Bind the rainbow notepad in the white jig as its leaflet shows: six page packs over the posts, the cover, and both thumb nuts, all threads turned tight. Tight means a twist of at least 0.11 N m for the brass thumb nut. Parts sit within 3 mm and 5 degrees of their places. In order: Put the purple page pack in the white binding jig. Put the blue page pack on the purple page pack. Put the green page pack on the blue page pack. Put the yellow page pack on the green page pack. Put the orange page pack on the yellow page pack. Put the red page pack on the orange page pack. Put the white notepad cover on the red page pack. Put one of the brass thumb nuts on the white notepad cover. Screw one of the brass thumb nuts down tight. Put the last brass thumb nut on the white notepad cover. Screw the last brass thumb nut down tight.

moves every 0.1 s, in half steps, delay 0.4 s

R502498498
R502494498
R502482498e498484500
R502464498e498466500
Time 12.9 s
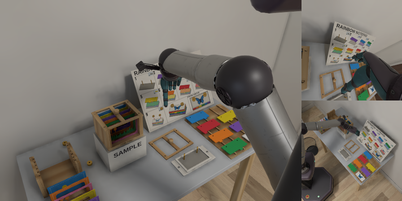C535 R516640458500600500511500599096t515488623i521606624m504606625r487607622l472604602e545562351

R502446498e500450500
R502434498e502446500
R502436498e502446500
R502440498e500448500
R502446498e498448500
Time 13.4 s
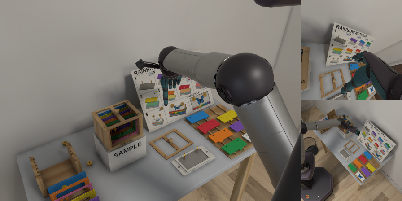C535 R516637458500600500511500599096t515488623i521606624m504606625r487607622l472604602e545557351

R502444498e498448500
R502446498e498448500
R504450497e498450500
R504460497e494452503
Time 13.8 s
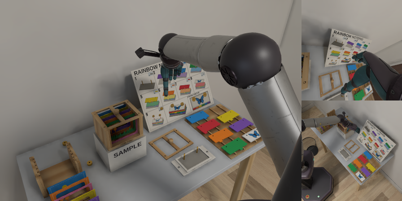C535 R516627458500600500511500599096t515488623i521606624m504606625r487607622l472604602e546550351

R504476497
hold
hold
hold
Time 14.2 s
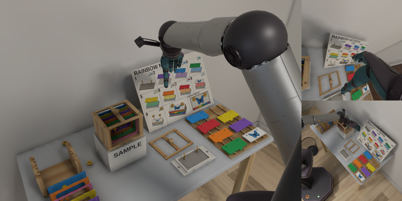C535 R516618458500600500511500599096t515488623i521606624m504606625r487607622l472604602e546541351

hold
hold
hold
hold
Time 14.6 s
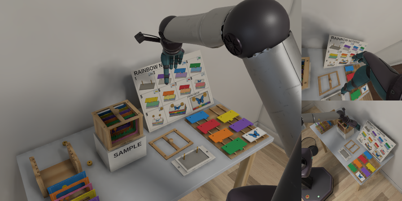C535 R516616458500600500511500599096t515488623i521606624m504606625r487607622l472604602e545537351

Ri501500500r500494501l500499500
Ri502500500m501500500r500467498l502482507
Rm502500500r502439474l505451500
Rm502500500r502445453l507438474
Ri501500500r504470452l505457454
Rr502495472l503486462
Rr500499489l501500481
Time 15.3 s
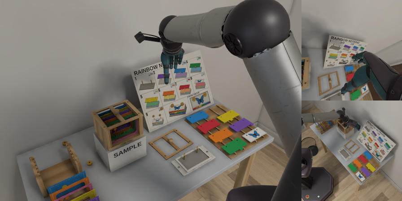C535 R516615458500600500511500599096t515488623i522605624m504606625r487595623l472599604e545537351

Rr500500495l501501493
R510498499500498500500t500510501i500486501m500489500
R527498503500496500500t500512501i500485501m500488500l500500498
R550498510500492500500t500514501i500487500m500488500
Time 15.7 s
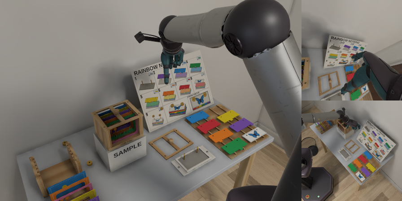C535 R516615458500600500511500599096t515488623i524605624m506606625r490540571l478538567e545537351

R575498518500486500500t500512500i500491500m500488500
R598498523500482502500t500506500i500495500m500489500
R619496529500476502500t500505500i500496500m500495500
R631496531502472502500t500503500i500499500
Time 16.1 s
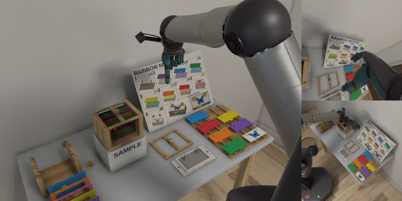C535 R518615459500600500510500599084t515496624i524593626m506597625r490540566l479539560e546536351

R637496532502468500500t500514500i500493500m500495499r500501498l500500498
R637498532502466500500t500504500i500498500m500497500r500500499l501500500
R638498534500466500500t500499500i500501500m500499500r500500501l500500501
R638496534500466500500i500503500r500500501l500500501
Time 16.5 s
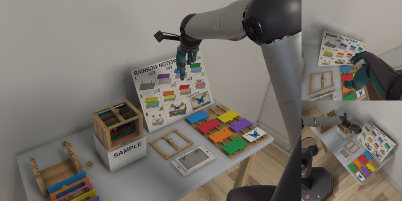C535 R535615463500600500498500600063t515507624i524585625m506585625r490540566l479539560e560531356

R638496534500466500500
R640498534500466502500
R640500534502466502500
R635514533502468502500
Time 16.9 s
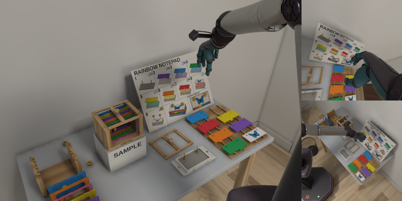C535 R558615470500600500479500598056t515512625i524583626m506583625r490540566l479539560e579530363

R625538530502472500500
R606570524500476500500e570550557
R585600519500482500500e560556559
R562618514500488500500
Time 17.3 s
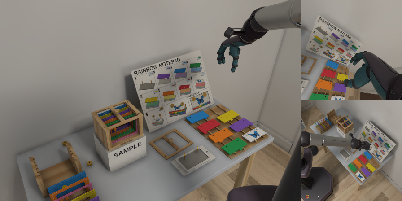C535 R579615475500600500462500592059t515510625i524584625m506584625r490540566l478539560e592532369

R546628510500492500500
R533634506502494500500
R525636503
R520638501500496500500
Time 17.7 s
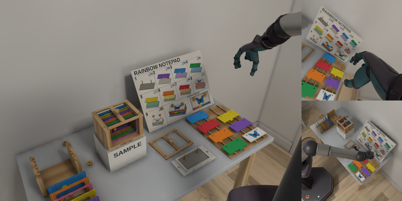C535 R598626480500600500448500585059t515510625i524584625m506584625r490540566l478539560e605540378

R514638502
R510632501
R506618499
R504600497502500500500
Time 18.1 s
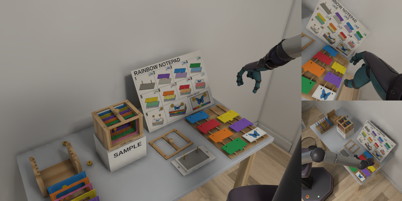C535 R605648482500600500444500583059t515510625i524584625m506584625r490540566l478539560e613551386

R502578498
R502560500
R502542498
R500528498e499522510
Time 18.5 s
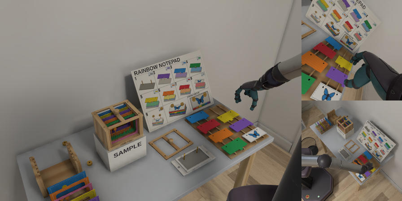C535 R607674483500600499443500582059t515510625i524584625m506584625r490540566l478539560e621567395

hold
hold
hold
hold
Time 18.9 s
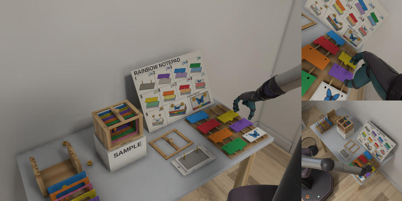C535 R607684483500600500443500582059t515510625i524584625m506584625r490540566l478539560e623572397

hold
hold
R501498496
R501496496
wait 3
R500506498500498500500
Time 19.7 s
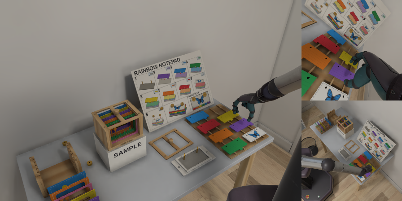C535 R607685483500600500443500582059t515510625i524584625m506584625r490540566l478539560e623573397

R499512496
R501520496
R501524496
R502534498
R500542498
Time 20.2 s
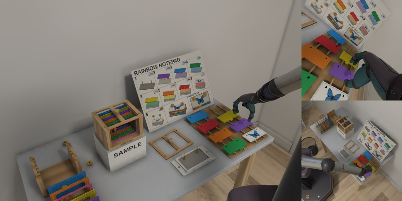C535 R607686483500600500443500582059t515510625i524584625m506584625r490540566l478539560e623574398

R500542498
R500538498
R500528498
R500520498
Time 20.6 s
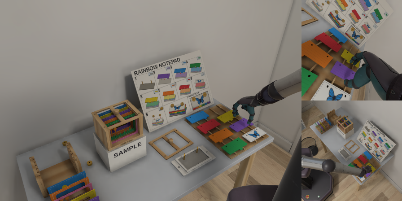C535 R607690482500600500442500582059t515510625i524584625m506584625r490540566l478539560e624576398

R500510498
hold
hold
hold
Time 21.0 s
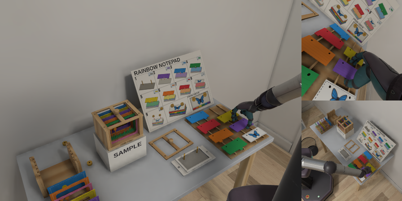C535 R607697482500600500442500582059t515510625i524584625m506584625r490540566l478539560e625582400

Rt500505500i500495500m500495500
hold
Rt500505500i500495500m500495500
Rt500504500i500495500m500495500
Rt500504500
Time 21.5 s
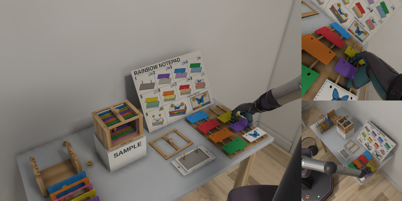C535 R607698482500600500442500582059t515510625i524584625m506583625r490540566l478539560e625583400

Rt500501500i500499500m500499500
Rt500504500r500500498l501500498
R500496498t500505499r500500497
R500492498t500506499i500498499m500498499r500500497l501500497
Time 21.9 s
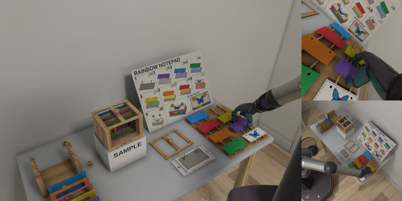C535 R607698482500600500442500582048t515514625i524577626m506577625r490540566l478539560e625583400

R500482498i500497499m500497499r500500497
R500472498t500504500i500496500l500501498
R502462498r500501498
R502458498
R500470498
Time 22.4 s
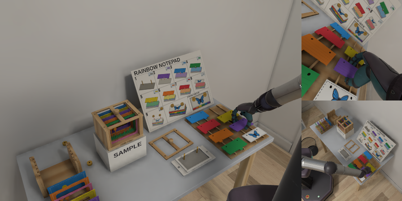C535 R607698482500600500443500582047t515516624i524578625m506578625r490540563l479539557e625583400

hold
R500496498
hold
hold
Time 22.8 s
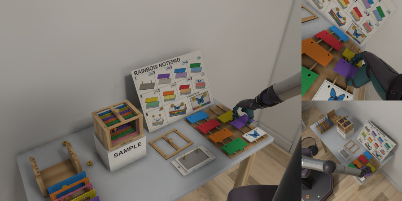C535 R607692482500600500443500582047t515515625i524577626m506577625r490541561l479540555e625579399

hold
R495482495
R487468492
R465456480
R443458467t501505499i499498499m500498500
R419466454
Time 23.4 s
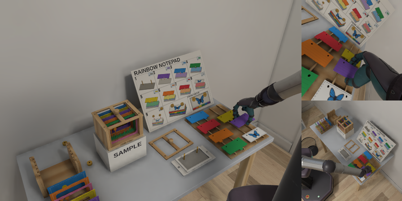C535 R607691482500600500442500582047t515515625i524577626m506577625r490541561l479540555e624577398

R404476446
R395486441498502502500
R393492437
R391496438
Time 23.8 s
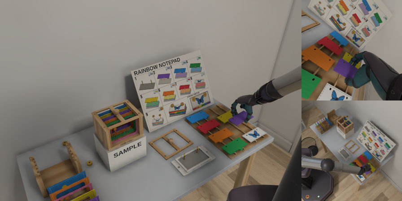C535 R602685480500600500443500582047t515515625i524577626m506577625r490541561l479540555e623571396

R391498438
R391500438
R393500439498502500500
R402500442
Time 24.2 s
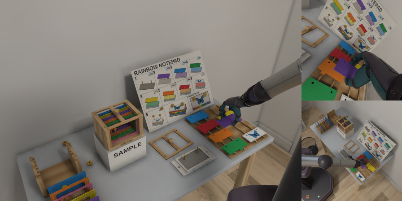C535 R583682469499600500443500582047t515515624i523577625m506577625r490541561l479540555e618562393

R415502451
R434502460500500502500e491508507
R447504469
R465506476
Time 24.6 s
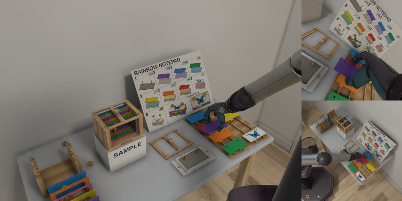C535 R566682460499600499444500583047t515515624i523577625m506577625r490541561l479540555e614560394

R476506483
hold
R495502495
hold
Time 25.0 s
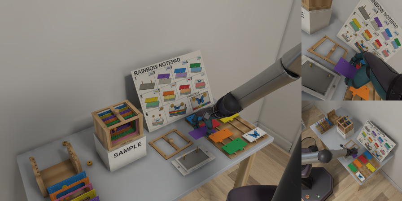C535 R553683453498600499444500583047t515515624i523577625m506577625r490541561l479540555e611561395

hold
hold
R496498484500502500500
R492498469
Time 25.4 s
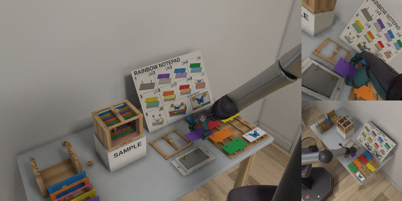C535 R550684451498600499444500583047t515515624i523577625m506577625r490541561l479540555e611562396

R483498448
R479498434502504500500
R474502425
R474506427500504500500
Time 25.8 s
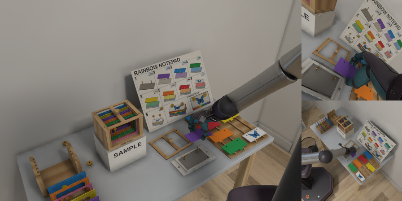C535 R549684449498600499445500583047t515515624i523577625m506577625r490541561l479540555e611562396

R480514438e515526510
R484518454
R492520473
R496518484
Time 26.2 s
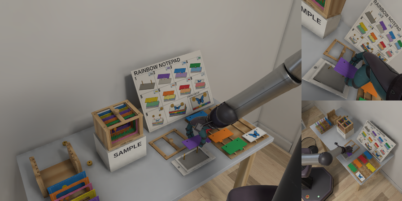C535 R546684439498600500446500584047t515515624i523577625m506577625r490541561l479540555e615563395

R501512494
hold
hold
hold
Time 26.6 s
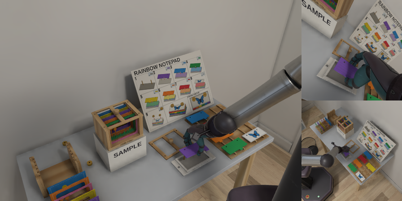C535 R543687432499600499447500585047t515515624i523577625m506577625r490541561l479540555e617568397

hold
R500504498503498496500
R499506496505496493500
R499510496505496493500t499505500i501498500m500497499
R499508496
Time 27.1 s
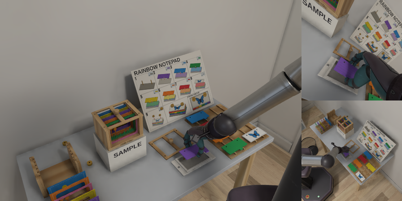C535 R543688431499600499447500585047t515515624i523577625m506577625r490541561l479540555e617570398

R499506496
R501504496
R503502496
R506502497
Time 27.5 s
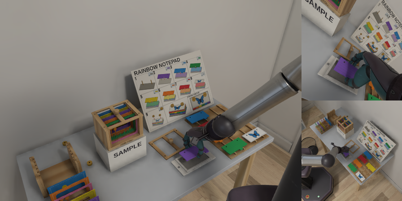C535 R543690431502600501445500584047t515515624i524577625m506577625r490541561l479540555e616570399

R504502501
R501504506
R496502503t501505500
R494502499
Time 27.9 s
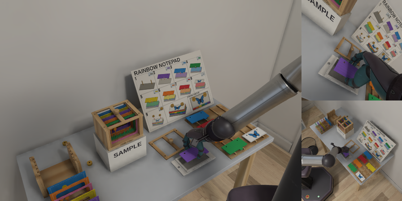C535 R543691431502600502445500584047t514515624i524577625m506577625r490541561l479540555e616571399

R497500494
R503500496
hold
hold
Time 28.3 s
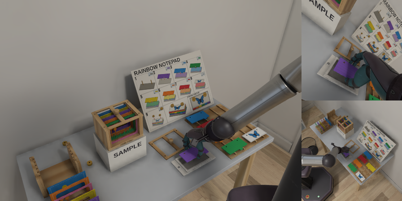C535 R543691431502600501445500584047t515515625i524577625m506577625r490541561l479540555e615572400

hold
hold
R499500496
hold
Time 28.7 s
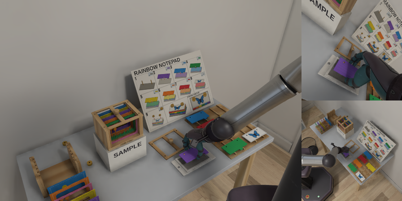C535 R543692431502600501445500584047t515515625i524577625m506577625r490541561l479540555e616572400

R502502500
R503502504
R502504500
R499502494
R501502494
R502502500
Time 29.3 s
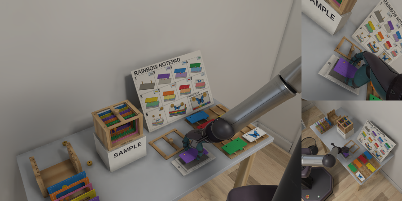C535 R543692431502600501445500584047t515515625i524577625m506577625r490541561l479540555e616572400

R502504502t502505499i499498500
R502506500
R502510498
R502514498
